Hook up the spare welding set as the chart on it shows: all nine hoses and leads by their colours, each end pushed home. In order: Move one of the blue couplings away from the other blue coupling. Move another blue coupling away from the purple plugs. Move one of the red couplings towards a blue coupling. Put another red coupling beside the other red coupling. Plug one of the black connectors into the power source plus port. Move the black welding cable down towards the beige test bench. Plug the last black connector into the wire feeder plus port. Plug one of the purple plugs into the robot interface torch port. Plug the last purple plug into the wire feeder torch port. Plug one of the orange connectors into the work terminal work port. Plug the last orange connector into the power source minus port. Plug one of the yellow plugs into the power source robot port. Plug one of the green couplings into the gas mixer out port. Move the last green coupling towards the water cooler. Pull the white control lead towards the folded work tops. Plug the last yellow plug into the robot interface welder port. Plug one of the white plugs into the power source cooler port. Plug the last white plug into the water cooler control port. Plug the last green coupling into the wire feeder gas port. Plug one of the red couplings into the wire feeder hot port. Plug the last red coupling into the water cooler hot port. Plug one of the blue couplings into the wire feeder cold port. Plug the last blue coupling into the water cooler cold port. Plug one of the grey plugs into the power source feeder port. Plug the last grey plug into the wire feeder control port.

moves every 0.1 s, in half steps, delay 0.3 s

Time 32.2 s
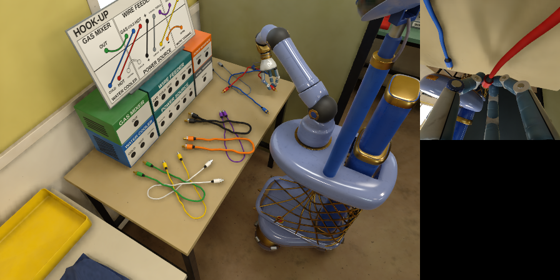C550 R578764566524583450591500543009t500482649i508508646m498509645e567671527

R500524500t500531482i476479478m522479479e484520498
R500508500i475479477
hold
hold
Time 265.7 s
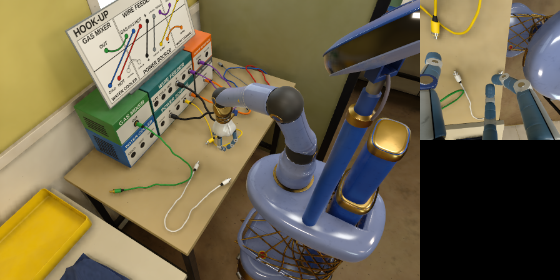C550 R511742445504600491547490412061t500407642i510506646m490506647e549637394

Rt500510504
Rt500522508
Rt500525508
Rt500523504
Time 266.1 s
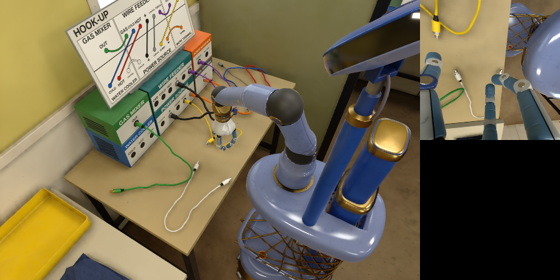C550 R511740445505599491547490412061t500408642i510506646m490506647e548638393

Rt500517501
Rt500515499
Rt500514498
Rt500514497
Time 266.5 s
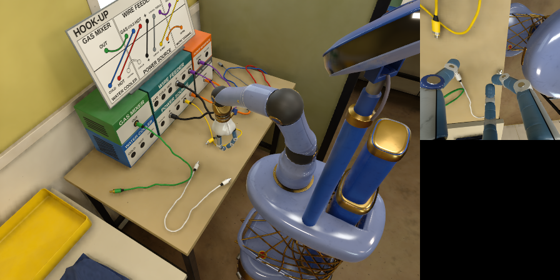C550 R511740445505599491547490412044t500433650i510506646m490506647e548638393

hold
hold
hold
R488512519507494493500
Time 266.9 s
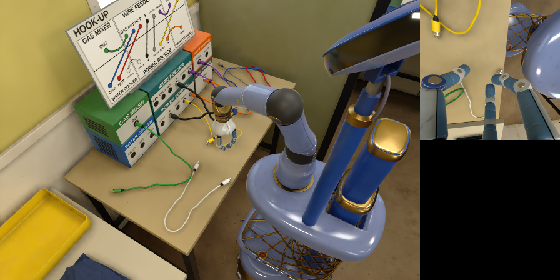C550 R511740445505599491547490412031t500452648i510506646m490506647e548638393

R476524538516488484500
R467534551520484478500
R466538555522484478500
R466540557522484478500e406580476
